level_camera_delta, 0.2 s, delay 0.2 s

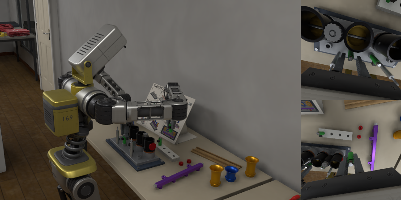R 123 715 1654, 0 100 0, 75 0 -66, 17. L -129 827 1791, 1 100 0, 52 0 -85, 33. Base. Camera 931, 1 33 95, 100 -2 0

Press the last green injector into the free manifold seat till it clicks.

R500500500500500500483 L546430511503497500500 B500500500
